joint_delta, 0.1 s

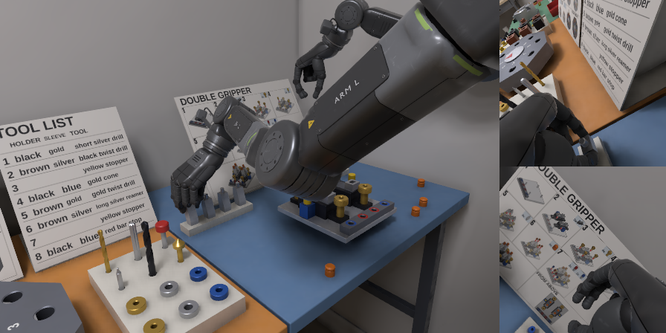R joints 66 3 -42 57 36 -73 8, 654 -16 252, 0 0 -100, 90 43 0, 20, tips 15 29 124, 24 64 126, 6 65 125, -10 41 66, -21 39 59. L joints 41 17 -24 59 -10 -99 112, 559 380 61, 17 3 -99, 21 -98 0, 8, tips 15 -31 125, 15 -64 126, 6 -44 74, -10 -40 66, -21 -39 60. Torso joints 396. Base. Camera -157 584 425, 84 -42 -36, -46 -89 -4

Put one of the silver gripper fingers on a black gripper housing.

R500500500500500500500501t500500500m500499500r500500499l500500500 L500500500500500500500492t500494498i500505498m500500500r500500500l500500500 B500500500
